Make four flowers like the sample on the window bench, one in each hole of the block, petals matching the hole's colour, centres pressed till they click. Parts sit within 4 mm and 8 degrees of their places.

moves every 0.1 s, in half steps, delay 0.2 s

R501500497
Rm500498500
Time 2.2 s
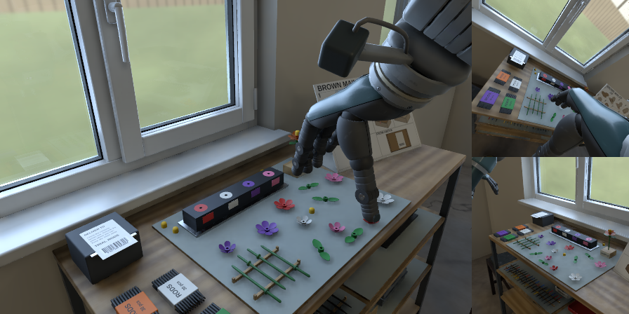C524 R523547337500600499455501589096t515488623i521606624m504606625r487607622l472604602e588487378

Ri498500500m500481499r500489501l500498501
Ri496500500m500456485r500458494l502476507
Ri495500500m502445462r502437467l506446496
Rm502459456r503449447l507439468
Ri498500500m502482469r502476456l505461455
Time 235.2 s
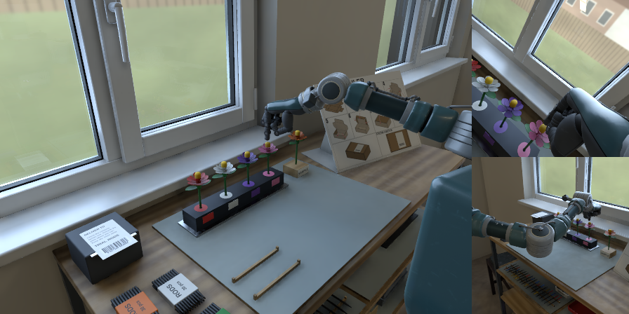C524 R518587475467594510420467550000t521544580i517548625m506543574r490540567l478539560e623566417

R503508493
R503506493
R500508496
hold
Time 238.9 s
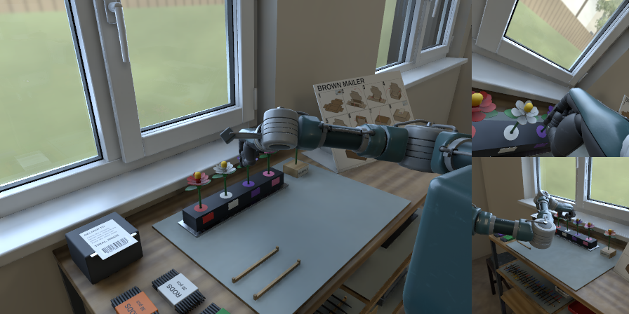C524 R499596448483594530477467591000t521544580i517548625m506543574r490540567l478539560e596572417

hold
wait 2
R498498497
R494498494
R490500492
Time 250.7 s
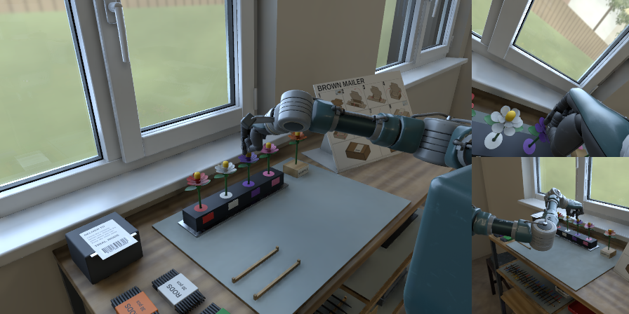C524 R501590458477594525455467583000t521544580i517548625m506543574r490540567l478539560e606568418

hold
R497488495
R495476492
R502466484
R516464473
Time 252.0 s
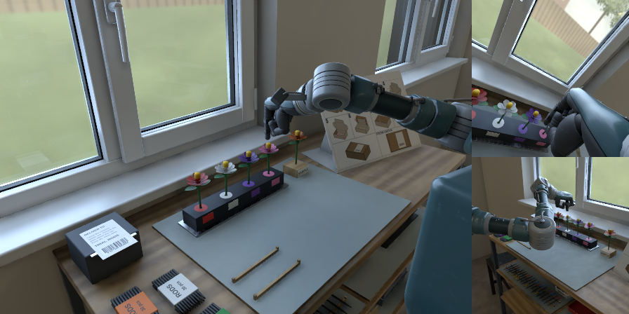C524 R516572443477594525455467583000t521544580i517548625m506543574r490540567l478539560e618561419

hold
hold
hold
hold
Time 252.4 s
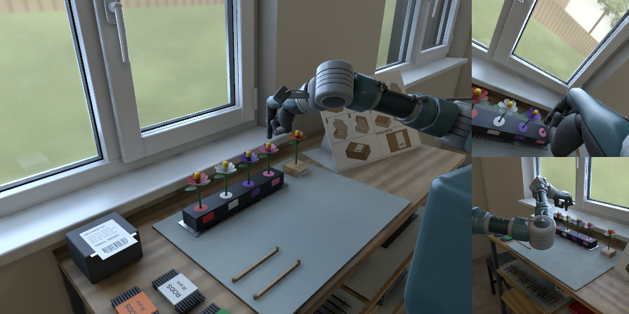C524 R516572443477594525455467583000t521544580i517548625m506543574r490540567l478539560e618560419

hold
hold
hold
hold
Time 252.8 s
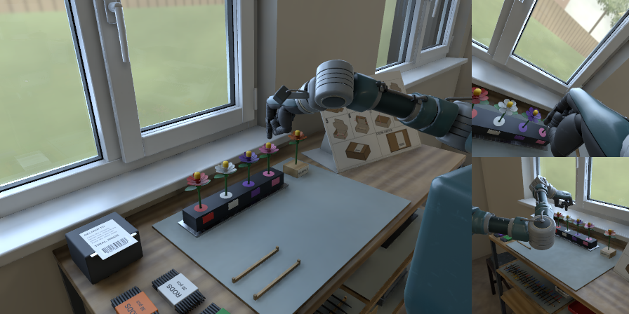C524 R516572443477594525455467583000t521544580i517548625m506543574r490540567l478539560e618560419

hold
hold
hold
hold
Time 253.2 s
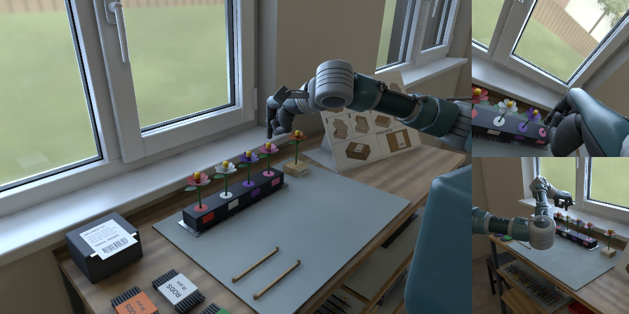C524 R516572443477594525455467583000t521544580i517548625m506543574r490540567l478539560e618560419

done
